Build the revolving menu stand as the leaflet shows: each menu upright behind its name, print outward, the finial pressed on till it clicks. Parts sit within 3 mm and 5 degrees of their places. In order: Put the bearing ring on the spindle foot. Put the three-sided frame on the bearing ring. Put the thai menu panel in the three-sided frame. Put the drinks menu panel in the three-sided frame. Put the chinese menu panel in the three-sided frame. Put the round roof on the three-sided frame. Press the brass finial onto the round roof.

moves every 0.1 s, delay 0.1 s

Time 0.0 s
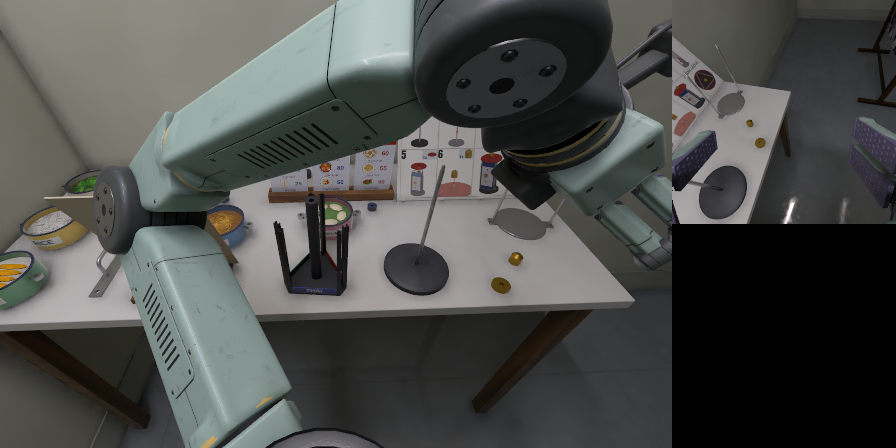C542 R563542306573561529530509405120e448554317

hold
R500497500
R500491500e500491500
R500484500e500483500
R500481500e499480500
R500486500e499485500
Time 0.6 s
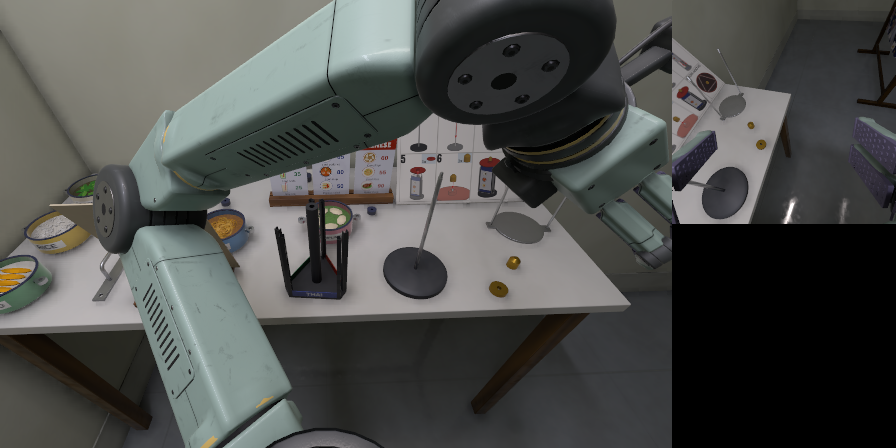C542 R563542306573561529530509405120e448555317

hold
R500499500
hold
hold
hold
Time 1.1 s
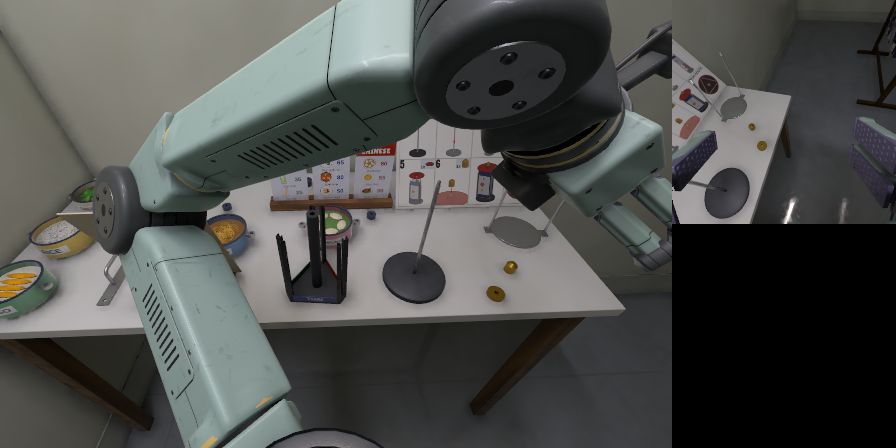C542 R563542306573561529530509405120e448554317

Re499498498
Re487489486
Re477479473
Re474474465
Re478474464
Re480475463
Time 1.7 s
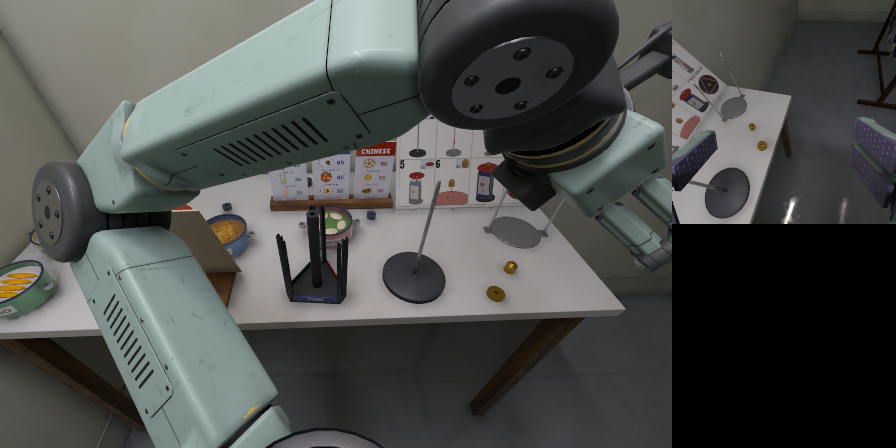C542 R563542306573561530531509405120e441547308

Re484476463
Re486476462
Re491482470
hold
hold
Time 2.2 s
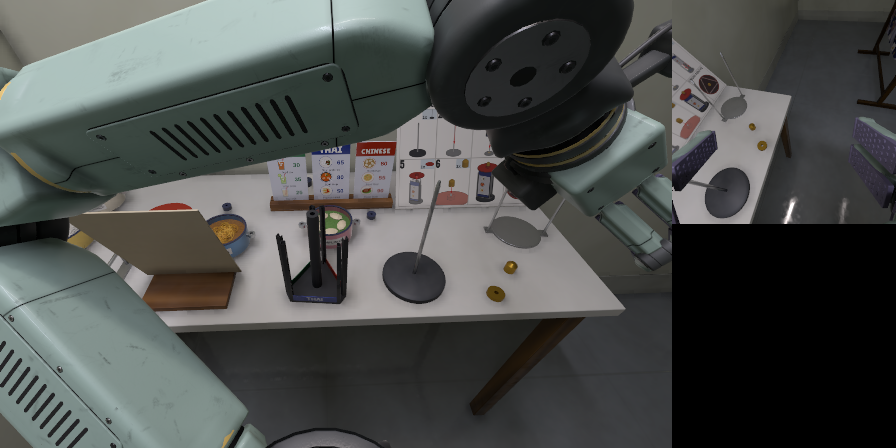C542 R563542306573562530531510405120e433534289

hold
hold
hold
hold
B501497500
B501493500
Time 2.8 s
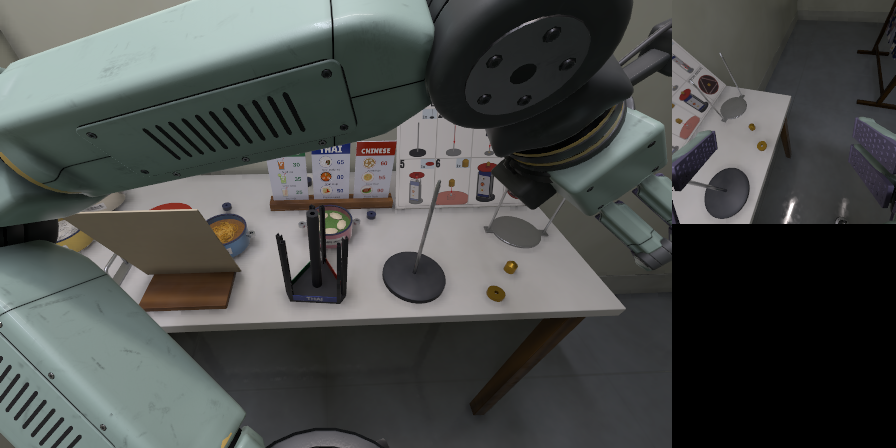C542 R563542306573561529530509405120e433534288

B502490500
B502486500
B503483500
B503480500
B504477500
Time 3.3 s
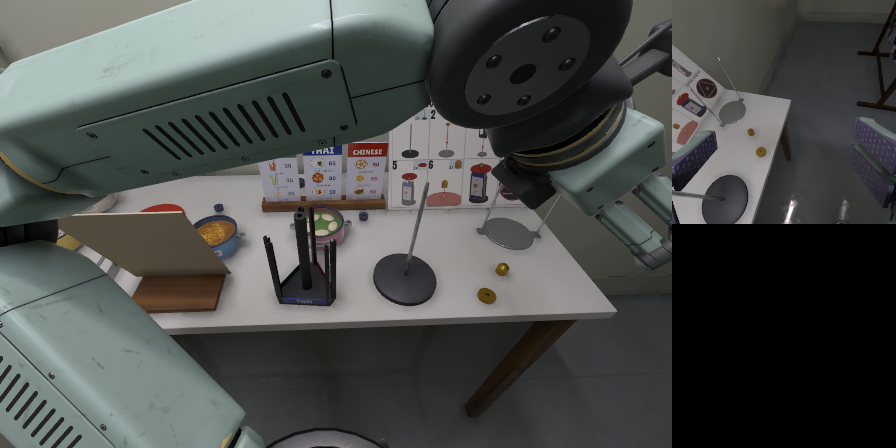C542 R563542306573561529530509405120e433534288

B505473500
B506471500
B506468501
B506466501
B506463500
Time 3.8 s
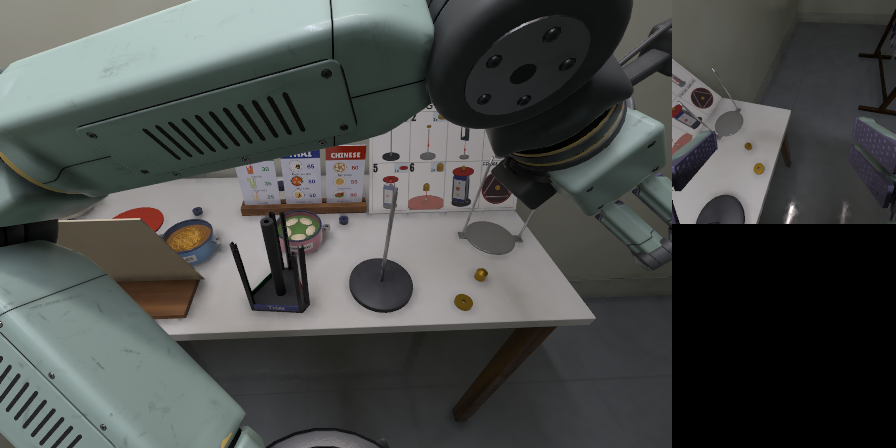C542 R563542306573561529530509405120e433534288

B507461500
B507459500
B507458500
B508456500
B508455501
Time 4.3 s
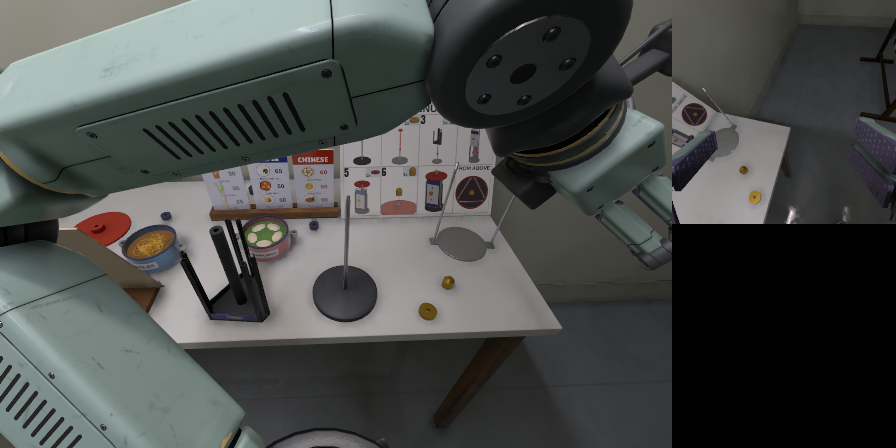C542 R563542306573561529530509405120e430534288

B508455501
B508453500
B508454500
B508452500
B509452500
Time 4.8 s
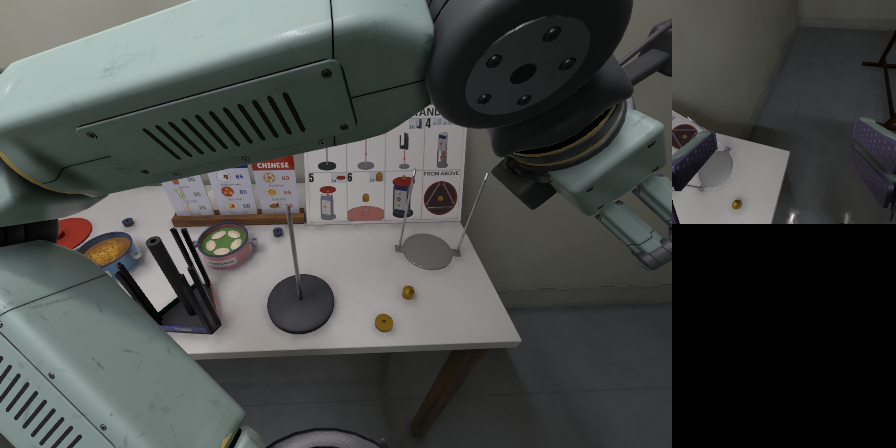C542 R563542306573561529530509405120e430534288

B509453500
B508455501
B508455501
B507456500
B507458500
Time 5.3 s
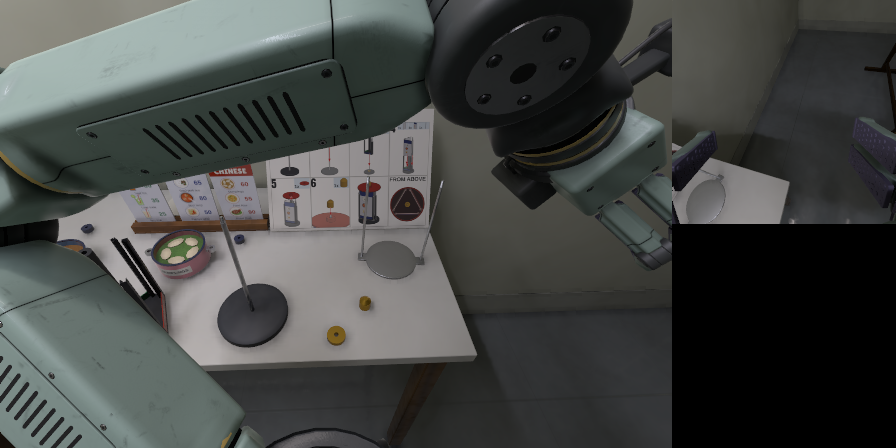C542 R563542306573561529530509405120e430534288

B507459500
B507461500
B507464500
B506466501
B506467501
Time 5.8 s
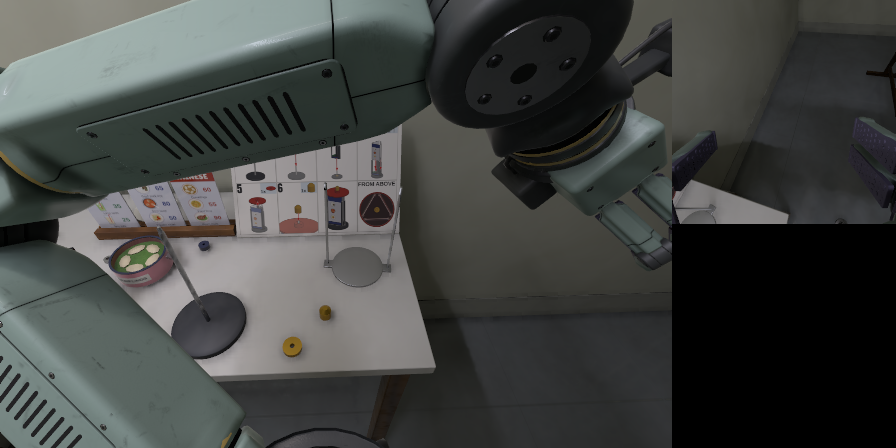C542 R563542306573561529530509405120e431534288

B505471500
B505473500
B504477500
B503480500
B503483500
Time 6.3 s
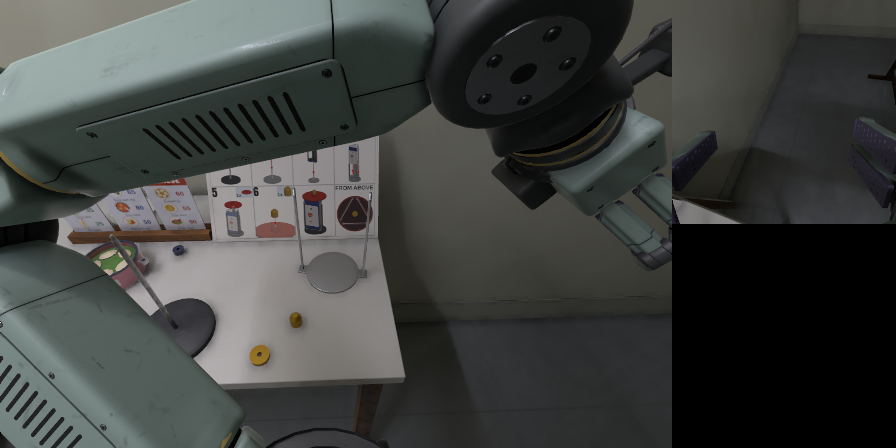C542 R563542306573561529530509405120e431534288

B502487500
B502490500
B501493500
hold
hold
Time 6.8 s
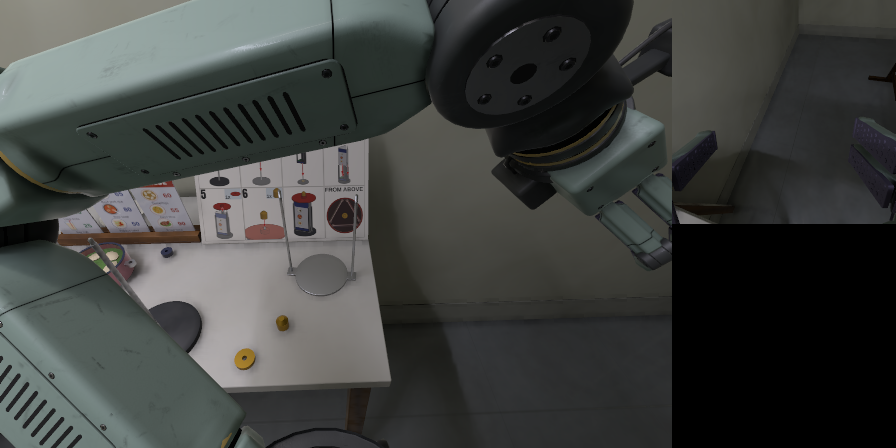C542 R563542306573561529530509405120e432534288

hold
hold
hold
R487503500499499500460
R473507501498497500460
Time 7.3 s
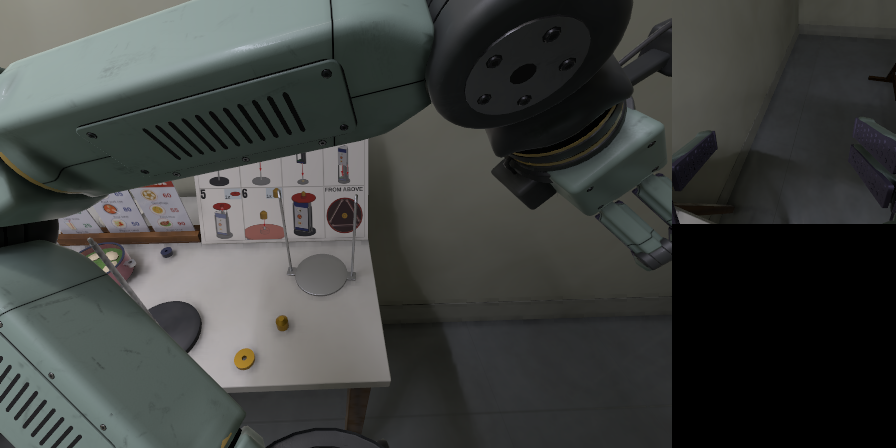C542 R563542306573561529530509405120e432534288

R459510501498496499460
R452512501497495499460
R449513501497495499460
R448514501497495500460
R447514502497494500460
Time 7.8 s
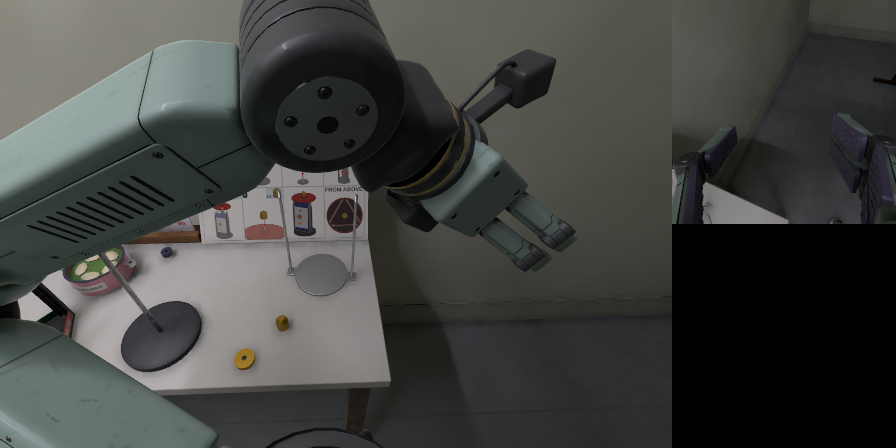C542 R540548307572561533538505408086e419552279

R447514501496494500462
R448513502496494500500
R447513502496495500500
R447513502497495500500
R446514501497494500500
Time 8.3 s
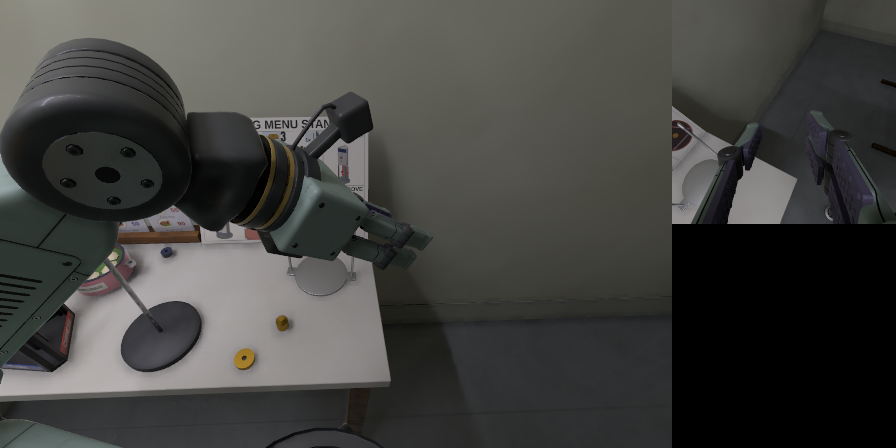C542 R510555308570562536547498412044e410582260

R447514501497494500500
R448514501496494500500
R449516502496494500500
R450520502496494501500
R451526502496494500500
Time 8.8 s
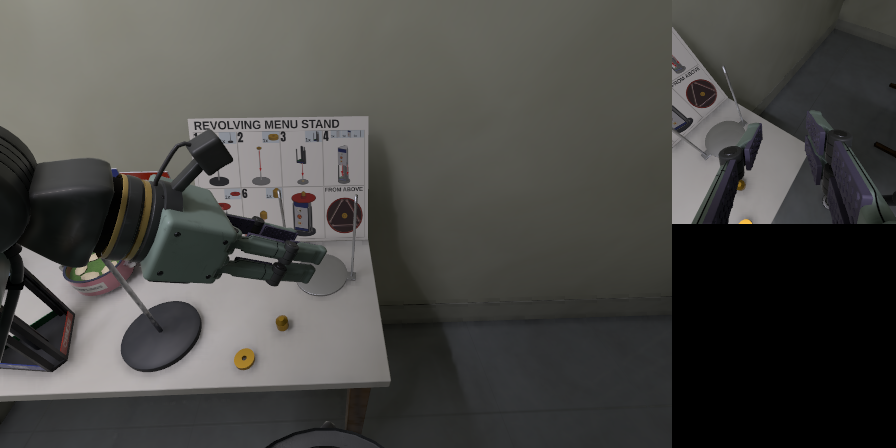C542 R486563308567563540555493417044e410598249

R454531502496493500500
R460536502496493500500e512529471
R465540501496493500500e514524463
R471546501496493499500e517522458
R477549501496493499500e520526464
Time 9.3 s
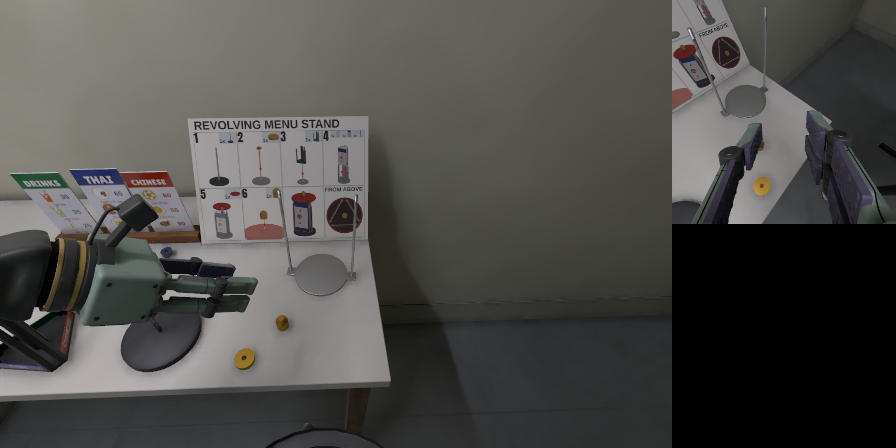C542 R465581309564564543564487425044e417615235

R484551500496493499500e522525466
R490551500497493499500e526528473
R494553500497493499500e529528474
R498551500497494500500e529525477
R499545499497495500500e528526486
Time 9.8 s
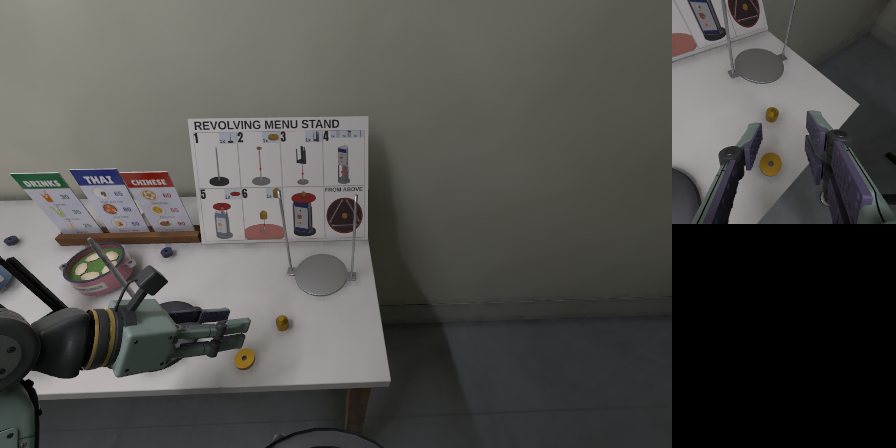C542 R459608310561564547572480433044e430630218

R500535499498497500500e523521492
R500519500e512510495
R500506500499499501500
hold
hold
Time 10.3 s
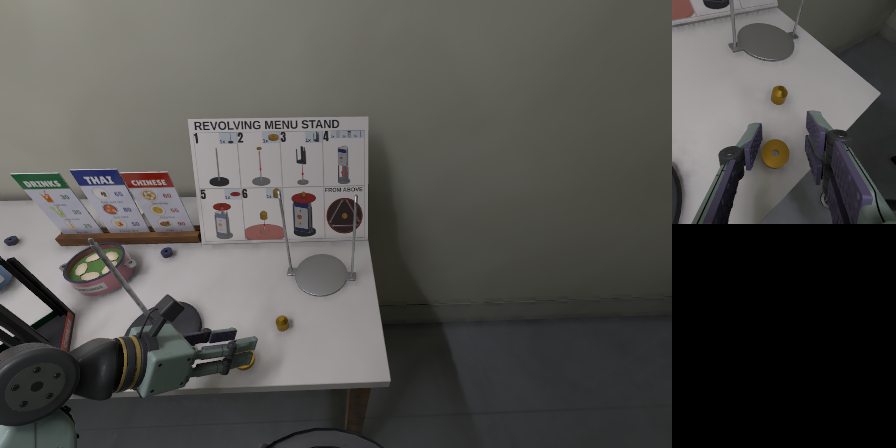C542 R458620309559565548575479437044e439638213

hold
Re503509510
Re508518519
Re510521524
Re510518524
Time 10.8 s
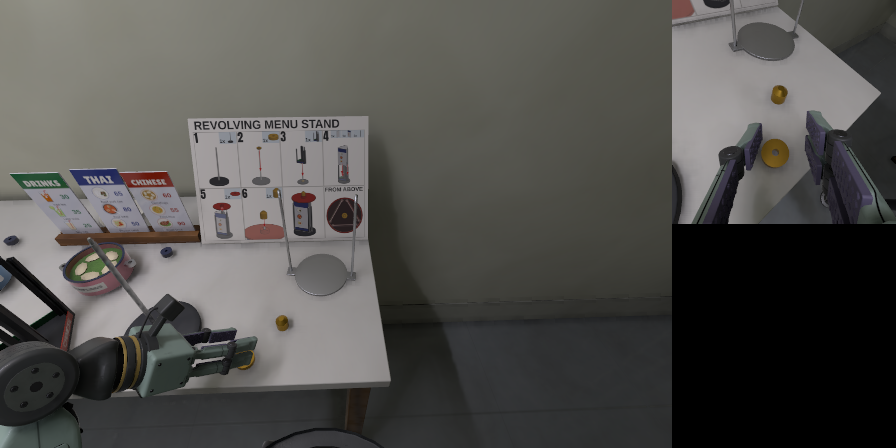C542 R458620309559565548575479437044e441642217

R499501500e511517523
R499510501e513514512
R499521501e520517508
R500524501e523518506
R500521500
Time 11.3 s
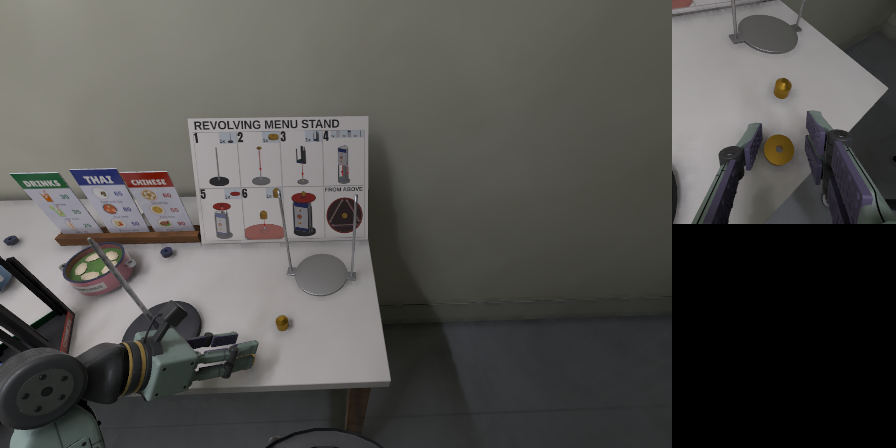C542 R458625310559565548575479437044e448651225

R500515500
R500509500
R500505500
hold
hold
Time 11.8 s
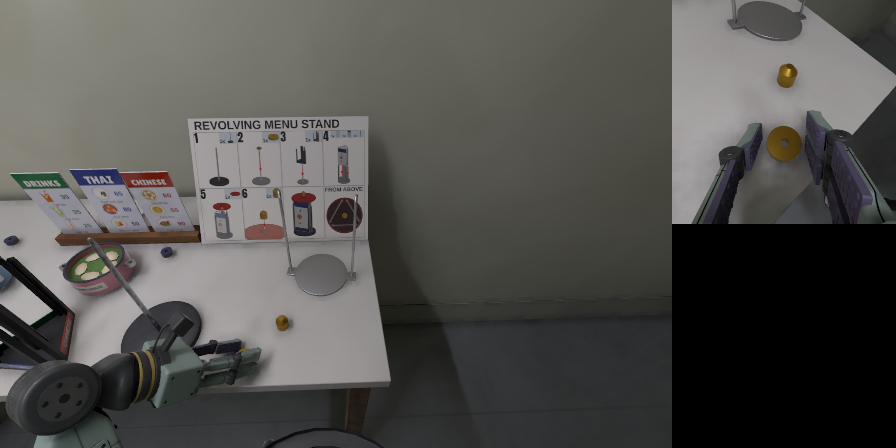C542 R458631310559565548575479437044e455656227

R500502500499500500483
hold
hold
hold
hold
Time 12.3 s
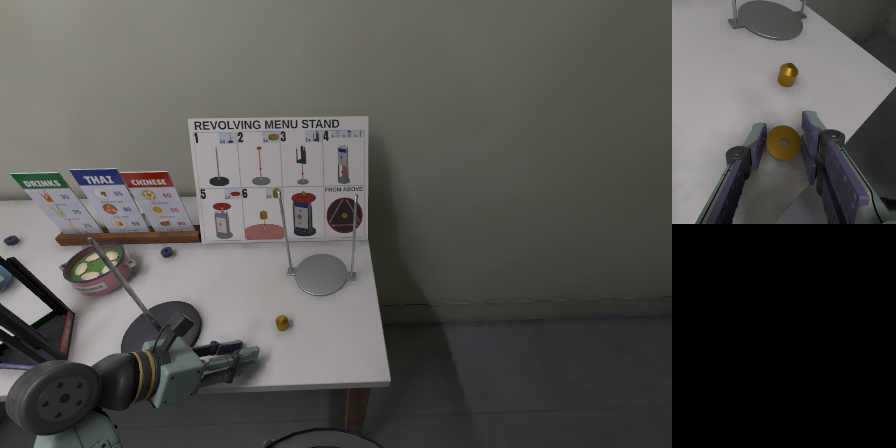C542 R458631310558565548575479437035e455656227

R501501500
hold
R501501500500501500490
hold
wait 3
R501492500
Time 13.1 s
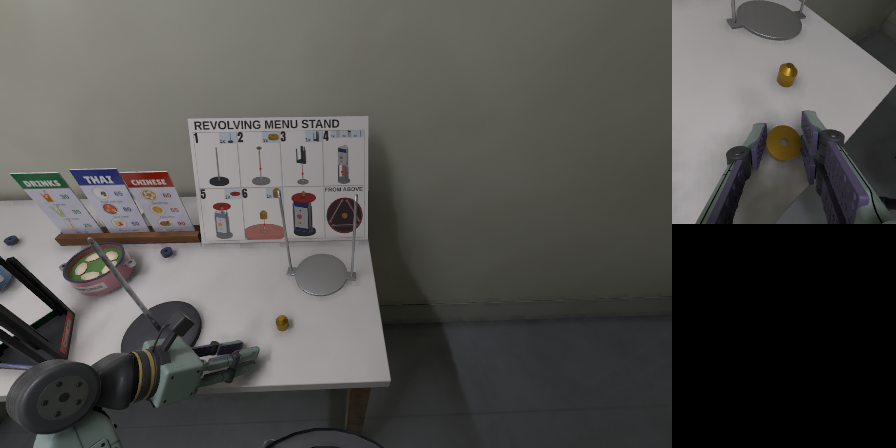C542 R458631310559565548574479437034e455656227

R501482500
R500471500e468474487
R500465500e460462478
R500457500e453448472
R500448500e452442478
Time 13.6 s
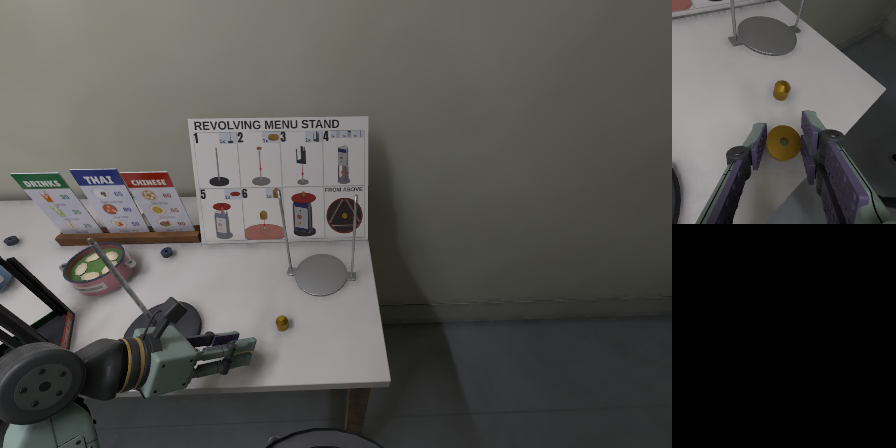C542 R458621310558566547575479437034e443646222

R499444500e460447492
R497442501501499499500
R492443502501498499500
R485445504500496499500
R476450507500491499500
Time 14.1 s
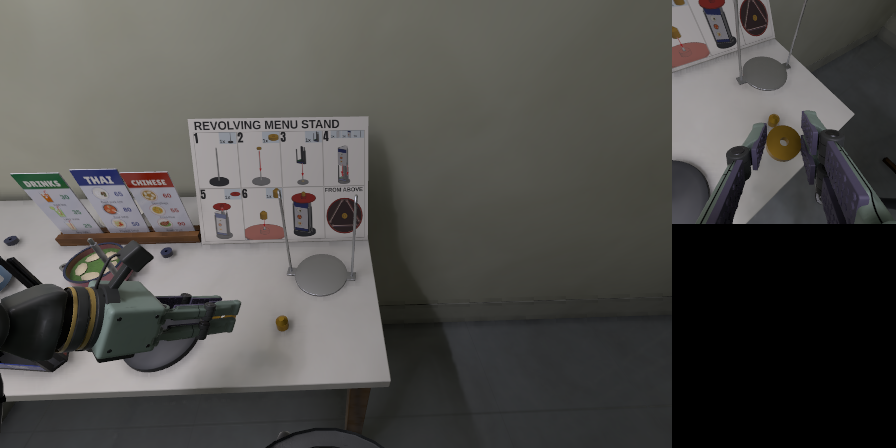C542 R457593310558566548575479438034e422618219

R469453509501487499500
R463455510501485499500
R461458511501486499500
R460459511501485500500
R459460511501485500500
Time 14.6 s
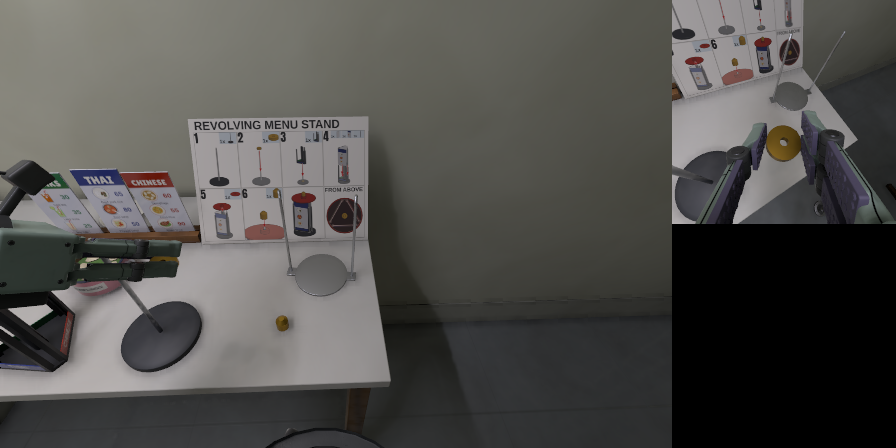C542 R441568315548566558586478454034e414597220

R459462511501484501500
R460468511501484501500
R465490509500486500500
R472515507500490500500
R484531504
